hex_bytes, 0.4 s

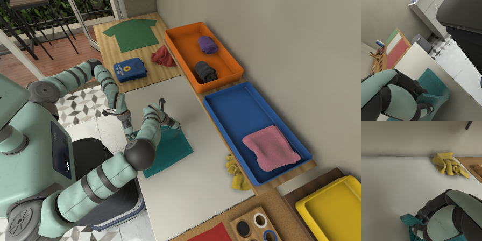R -27 802 447, 0 91 42, 87 21 -44, 0, tips 13 36 102, 17 49 105, 3 49 105. L -244 788 373, 3 100 5, -43 -3 90, 0, tips 14 -35 104, 20 -45 105, 4 -44 104. Base. Camera 1696, 1 86 51, 100 -1 0

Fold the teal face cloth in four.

7FC80A7FE800800800FFF8008008008008008008008008007FD7F8800800800800FFF800800800800800800800800800800800800
